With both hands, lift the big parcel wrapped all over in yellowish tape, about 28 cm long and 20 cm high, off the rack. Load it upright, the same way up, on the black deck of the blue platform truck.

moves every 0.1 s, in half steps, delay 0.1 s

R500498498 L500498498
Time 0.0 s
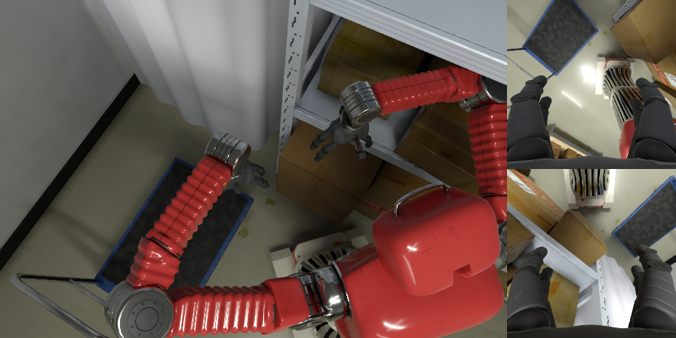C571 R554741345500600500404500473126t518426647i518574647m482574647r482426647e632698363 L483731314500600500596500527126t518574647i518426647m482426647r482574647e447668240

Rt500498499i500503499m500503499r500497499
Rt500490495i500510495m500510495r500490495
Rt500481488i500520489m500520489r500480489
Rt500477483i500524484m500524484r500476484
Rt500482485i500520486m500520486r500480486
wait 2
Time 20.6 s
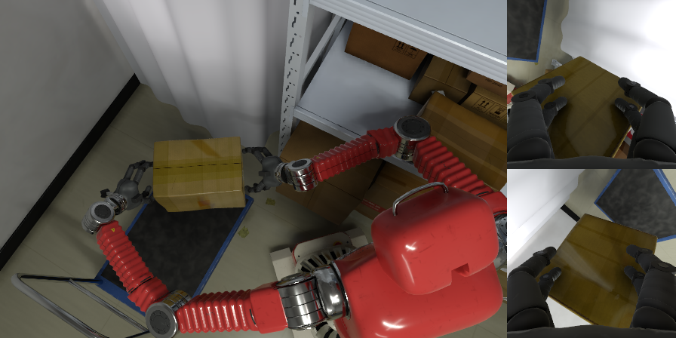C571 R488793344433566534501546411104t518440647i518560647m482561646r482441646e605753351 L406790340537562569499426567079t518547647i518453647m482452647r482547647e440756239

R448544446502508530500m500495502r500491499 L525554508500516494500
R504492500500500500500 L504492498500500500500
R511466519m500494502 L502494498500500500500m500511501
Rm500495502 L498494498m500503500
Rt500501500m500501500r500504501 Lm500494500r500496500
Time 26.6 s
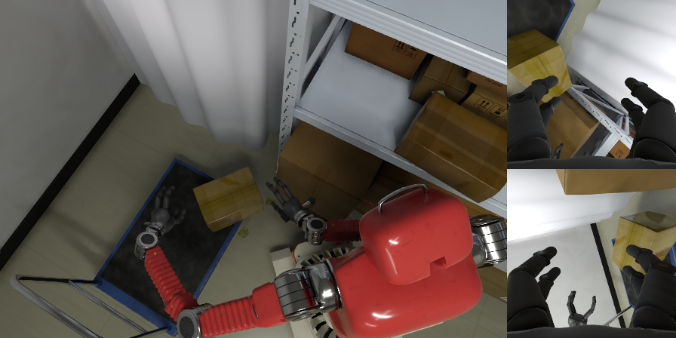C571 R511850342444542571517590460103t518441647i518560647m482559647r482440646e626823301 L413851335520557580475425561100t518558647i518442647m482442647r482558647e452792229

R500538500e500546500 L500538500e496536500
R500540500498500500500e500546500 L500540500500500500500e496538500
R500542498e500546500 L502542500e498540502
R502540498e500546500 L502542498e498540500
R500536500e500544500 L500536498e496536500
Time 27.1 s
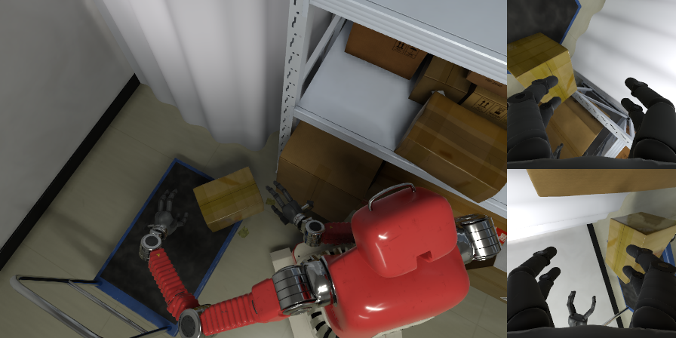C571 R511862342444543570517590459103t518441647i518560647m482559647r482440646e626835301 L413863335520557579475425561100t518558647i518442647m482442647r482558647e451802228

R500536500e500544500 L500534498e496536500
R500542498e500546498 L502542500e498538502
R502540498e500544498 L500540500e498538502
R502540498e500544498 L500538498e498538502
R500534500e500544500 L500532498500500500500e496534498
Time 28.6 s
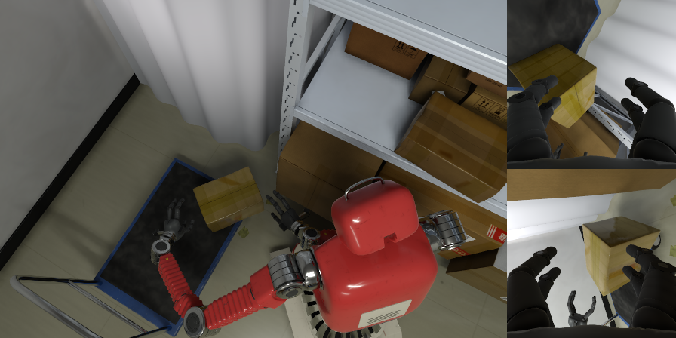C571 R511895342444543570517589459103t518441647i518560647m482559647r482440646e626871300 L413895335521558579475425561100t518558647i518442647m482442647r482558647e449831228

R500540498e500546498 L502540498e500540502
R500538500e500544498 L500538500e500538502
R500538500e500544496 L500538500e500538502
R500536500e500544496 L500536500e498536502
R500540500e500544496 L500540498e500538502
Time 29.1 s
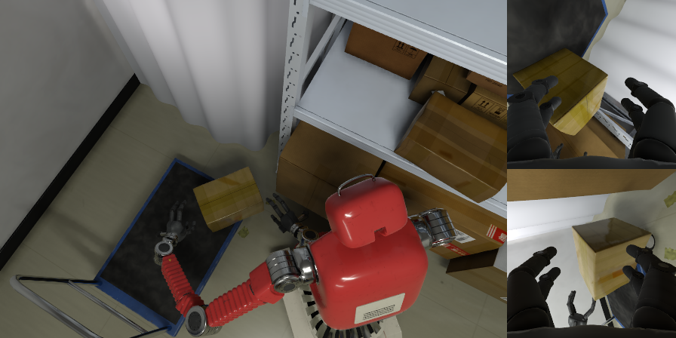C571 R511906342444543570517589459103t518441647i518560647m482559647r482440646e626883299 L413906335521558579475425561100t518558647i518442647m482442647r482558647e449841229

R500538500e500544496 L500538500e500540502
R500536500e500544494 L502536502e500538502
R500534500e500544494 L502534500e500536500
R500530502502500500500e500544494 L500528500e498534498
R500520502e500536494 L500518500502500500500e498528498
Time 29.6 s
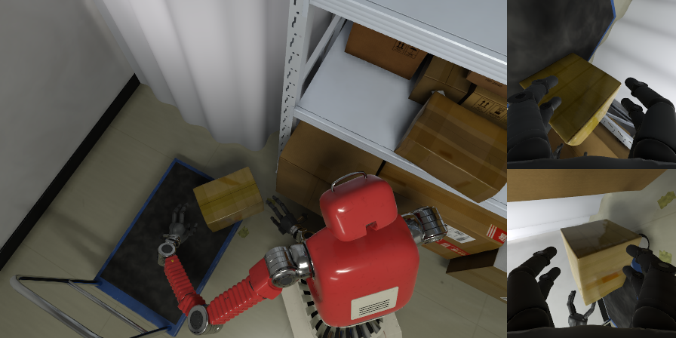C571 R511916342443543570517590459103t518441647i518560647m482559647r482440646e626895298 L413917335521558579475425561100t518558647i518442647m482442647r482558647e448851229

R500514500e500522494 L498512502e500518500
R500506500e500510494 Le500512502
hold
R502500500500500502500
hold
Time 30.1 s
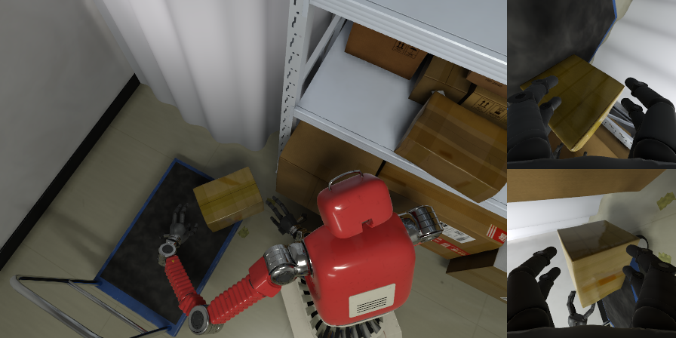C571 R511918342443542571516590460103t518441647i518560647m482559647r482440646e626898297 L413918335521557580475424560100t518558647i518442647m482442647r482558647e448853229

hold
hold
R501508508500498502500 L504506502498498502500
R501518520500496504500 L506514506496494504500
R500526534 L511522507494492504500
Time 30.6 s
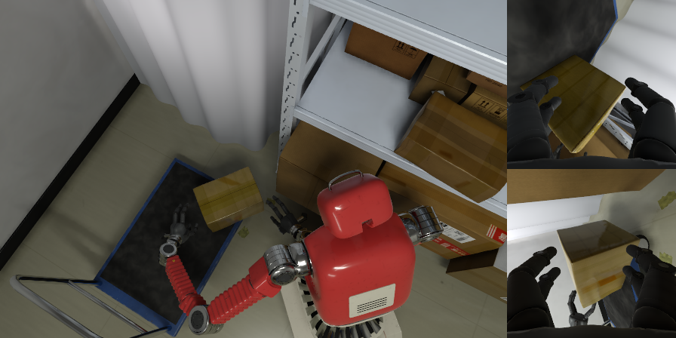C571 R511920344442541570516590460103t518441647i518560647m482559647r482440646e627898299 L414920336518558579475425561100t518558647i518442647m482442647r482558647e448853229

R493530545498500500500 L513528507492492505500
R488534553498504496500 L513530507492492505500
R482528551498506494500 L511528507492492505500
R478524550497508492500 L510526505492492505500
R477520548497510490500 L510522505494494504500
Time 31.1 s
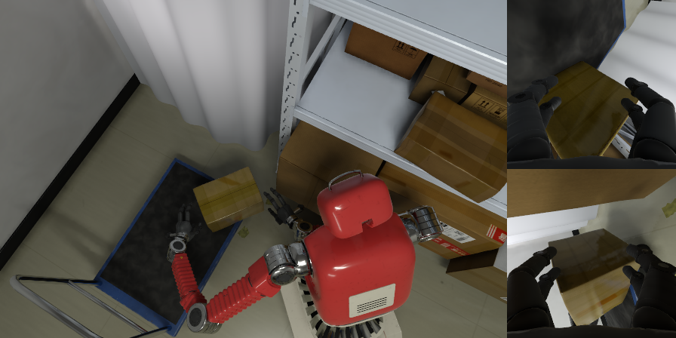C571 R507928357446544571517589458103t518441647i518560647m482559647r482440646e620898305 L416928338510564576473428564100t518558647i518442647m482442647r482558647e446851230

R482514535497508492500 L508516503
R489508521498506496500 L504508502498498502500
R497502508 L500502500
R498498502
R500498500
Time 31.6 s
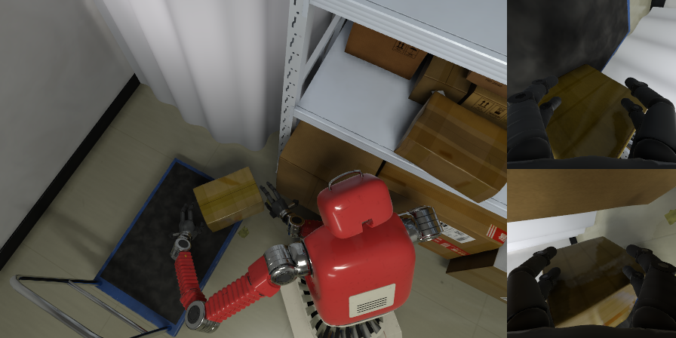C571 R504931363451547573518588456103t518441647i518560647m482559647r482440646e614897307 L417931339508566575473429565100t518558647i518442647m482442647r482558647e446851231

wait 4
R502498500
hold
hold
hold
R488500507 L516504505
R479502514 L529508510
R479500510 L525506510500500498500
